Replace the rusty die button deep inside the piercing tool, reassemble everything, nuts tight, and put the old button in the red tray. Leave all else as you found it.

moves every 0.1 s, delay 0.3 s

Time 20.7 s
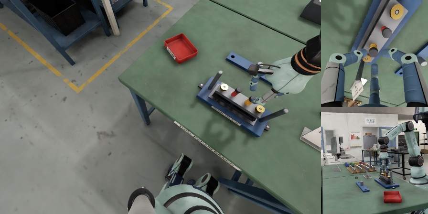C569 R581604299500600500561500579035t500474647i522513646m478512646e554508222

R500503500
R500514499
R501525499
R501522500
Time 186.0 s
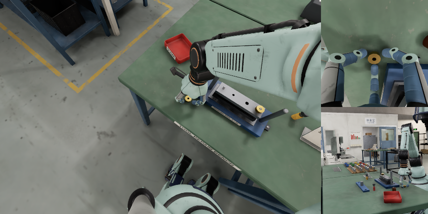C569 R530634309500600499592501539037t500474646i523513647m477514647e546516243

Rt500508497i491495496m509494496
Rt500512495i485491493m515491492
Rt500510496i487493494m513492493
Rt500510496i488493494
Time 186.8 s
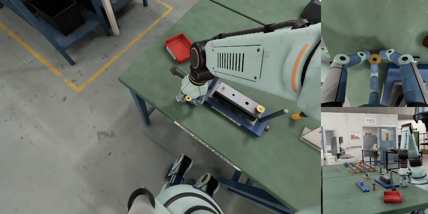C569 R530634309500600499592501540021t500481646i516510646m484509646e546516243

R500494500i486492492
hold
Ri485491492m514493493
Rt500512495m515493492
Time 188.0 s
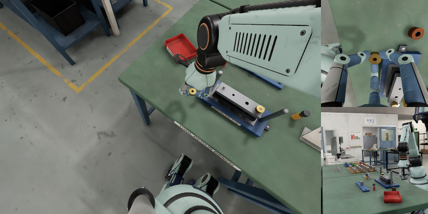C569 R532616309500600500592501540021t500482646i517509646m484509646e547512235

R539473505t500513494m517491491
R545485507
R546498507
R535518505
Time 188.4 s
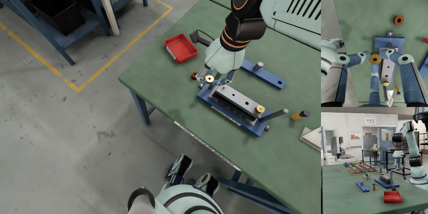C569 R543598311499600499592501540021t500482645i517509646m485509646e550509228

R522536503
R510540502
R503533500
R500518499
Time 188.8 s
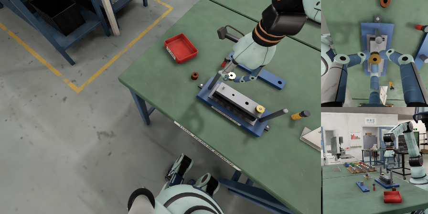C569 R560601313499600499592502539021t500482646i517509646m484509646e552510230

R499505500
hold
R500500500
hold
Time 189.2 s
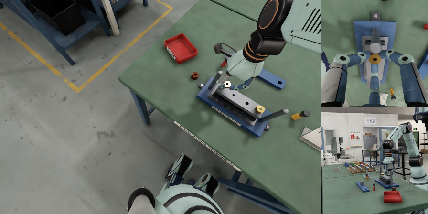C569 R562612313499600499592501539021t500482646i517509646m484509646e554513235

R500502500
R500503500
R501504500
R501504500
R500504500
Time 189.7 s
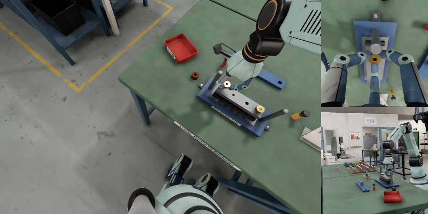C569 R561613314499600499592501540021t500482646i517509646m484509646e554513235

R500503500
hold
Ri482489489m517492491
R500500500
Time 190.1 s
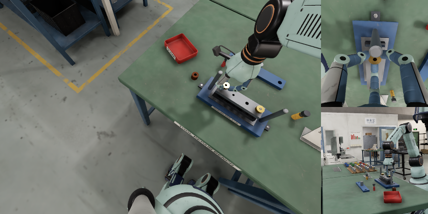C569 R562615314499600499592501540021t500482646i517509646m484509646e554513236

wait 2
R500503500
R500506500t500510496i486492493m513494494
Rt500503499i495497498m505498498
R500501500t500499500i501501500m499501500
Rt500497500i503502500m497502500
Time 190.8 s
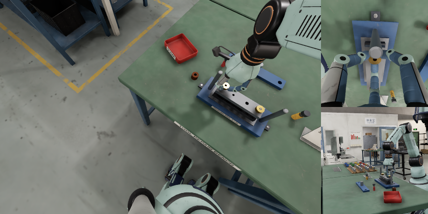C569 R562616314499600499592501540021t500482646i516509646m484509646e554513237

Rt500497500i503502500
Ri502501500
Rm498501500
Rt500498500i501501500m498501500
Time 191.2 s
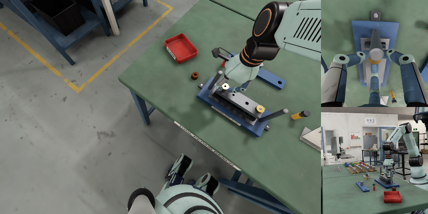C569 R562616313499600499592501540025t500480646i518510646m483510646e554513237

R502500499t500498500
R512500492i501501501m498501501
R520500488t500498501
R513499508i501500500
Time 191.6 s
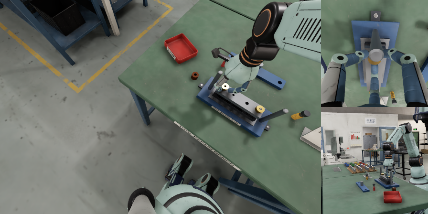C569 R562616313499600499592501540030t500477646i520512646m480512646e554513237

R497499531
R476500527t500502499
R464502508t500513497
R476501479
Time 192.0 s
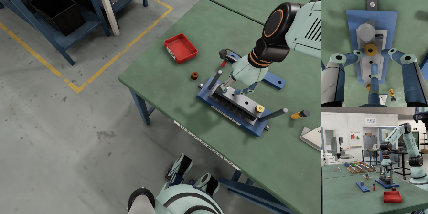C569 R567616314499600498592502540039t500468649i521512647m479513647e555514237

R496500462t500501500m503494499
R519500473m503485498
R535500497m502493498
R527501522i488504499m500497499
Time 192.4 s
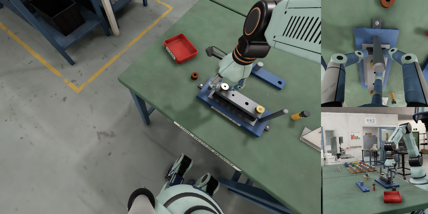C569 R557616313500600499592500540038t500476646i522512646m476523648e553514237

R506501534i485503498m499499500
R477500526i495500500
R464502509t500513497i499500500
R477501479
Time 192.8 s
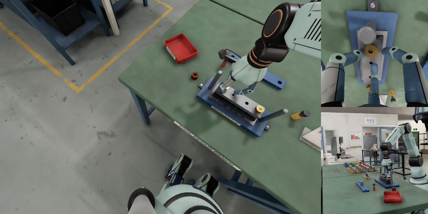C569 R566616316499600499592502540041t500464649i522512647m479512646e555515240

R497500462t500501499i501500500m504493499
R519500474t500499500i501500500m503484498
R535500497m502494499
R527501521i488504498m500498500
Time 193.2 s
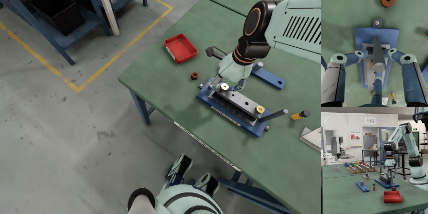C569 R558616311500600500592500540037t500476646i523512647m477517647e553512234

R505501534i486502497
R477500527i496500499
R465502508t500513497
R478501479t500505499i501500501
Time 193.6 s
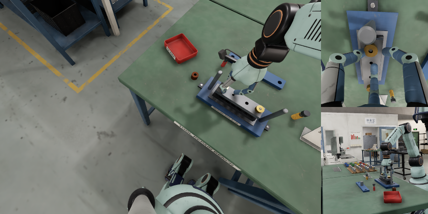C569 R565616316499600499592502540041t500464649i522513646m478512646e555515240

R496500461t500501500m504493499
R519500473m503484498
R535500497m502494499
R527501522i488504498m500498500
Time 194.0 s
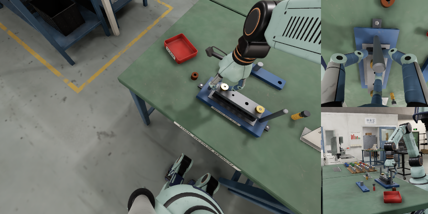C569 R558617310500600500592500540037t500476646i524513647m477517648e553512234

R506501535i485503497
R478500526i496500499
R465502507t500513497
R477500479
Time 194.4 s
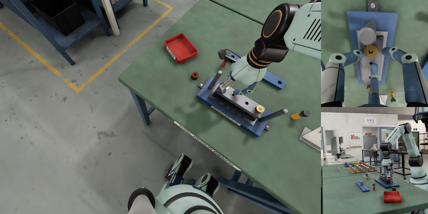C569 R566617314499600498592502540040t500466649i523513647m479512647e555514237

R497500462t500501499i501500500m504493498
R519501472t500499500m504486498
R535500497m502494498
R527501521i489500499m500497500
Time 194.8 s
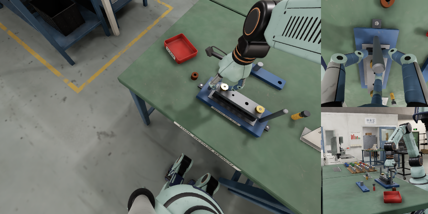C569 R557617313500600499592500540038t500476646i521513646m476522648e553514238

R506501535i487499497m499499500
R477500527i495500499
R465502507t500513497i498502499
R477500478i500502501
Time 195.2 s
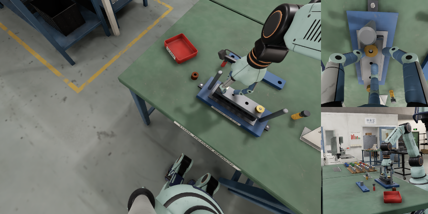C569 R565616317499600499592502540041t500464649i523511647m479512646e555515241

R496500461t500501500m504493499
R519500473m503486499
R534500495499499500500m502493499
R519501509499493500500i491502498m500497500
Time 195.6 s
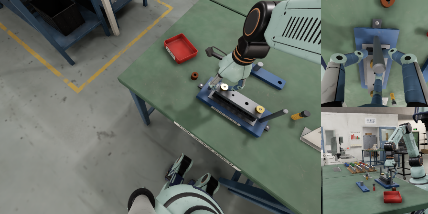C569 R557617313500600499592500540038t500476646i521512646m476523648e553514238

R493501513499487500500i486502497m499499500
R486500509500490500500i493501498
R493500504
Ri499501500
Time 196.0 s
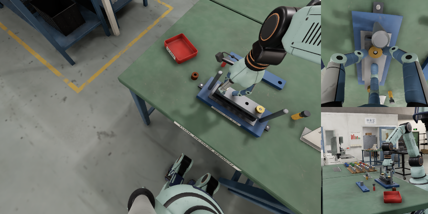C569 R564617311499600499588501547035t500475646i525512647m479512647e554513235

R501500500500500500500i501500500
R502500499500501500500
R512500492500508500500
R521500489500514500500
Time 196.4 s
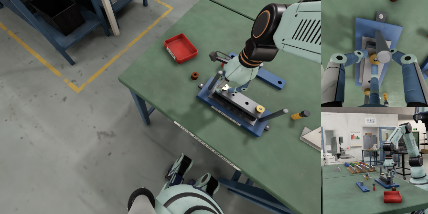C569 R561617313499600499585501552033t500475647i520513646m479512647e554513237

R514499510500510500500
R498500531i499500500
R476501527
R464501509t500513497
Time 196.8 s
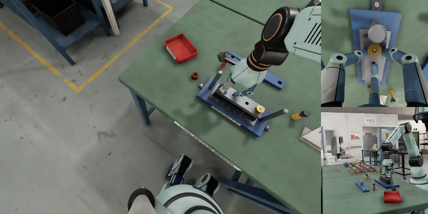C569 R567617311499600499591501541034t500475647i522513646m478512647e555513235

R476500479
R496500462t500501500m504493499
R519500474m503484498
R535500497m502493499
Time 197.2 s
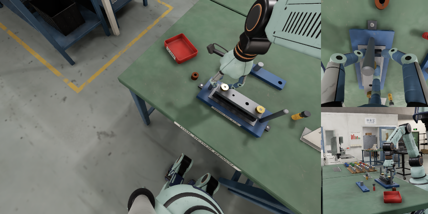C569 R557617317500600499592500540040t500475647i522513646m477526648e553515240

R527501521499501500500t500499500i490501499m500498500
R506501534i487499498
R478500527i496500499
R465502508t500513497
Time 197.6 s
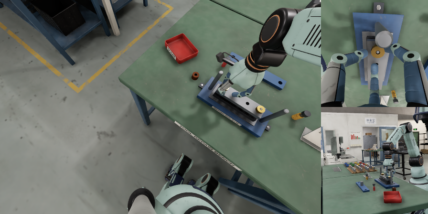C569 R566617311499600499592501540037t500476647i528512648m479512646e555512234

R476501479i500502500
R496501462t500501499m504493498
R519501473t500499500m503484498
R535500497m502492498
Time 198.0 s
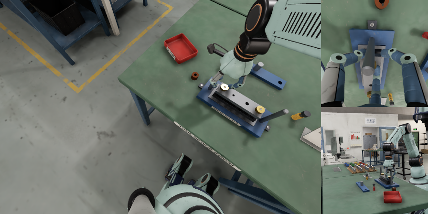C569 R558617317500600499592500540040t500475646i521512646m477525648e553515240

R528501521i491502499m500498500
R506501534i487501498
R478500526i495501499
R465502508t500513498i498502500
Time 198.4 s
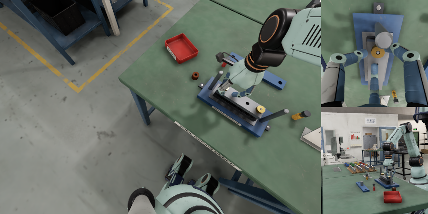C569 R566617311499600499592501539037t500475646i528511648m479511646e555512234

R477500479t500505499i500502500
R496501462t500501500m504493499
R519501474m503484498
R535500497m502492499
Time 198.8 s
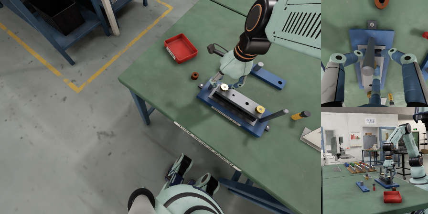C569 R557617317500600499592500540040t500475647i521512646m477526648e553515240

R528501521i490502499m500498500
R505501534i487501498
R478500527i495501499
R465502508t500512497i498501500
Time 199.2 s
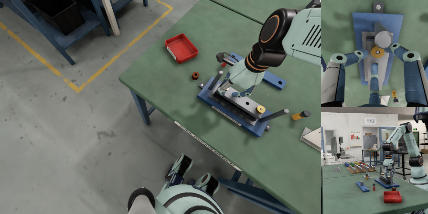C569 R566617311499600499592501539036t500475647i528511647m479511646e555512234

R477500479i500501500
R497501461t500501500m504493499
R519501472m501483498
R534500497m501491499
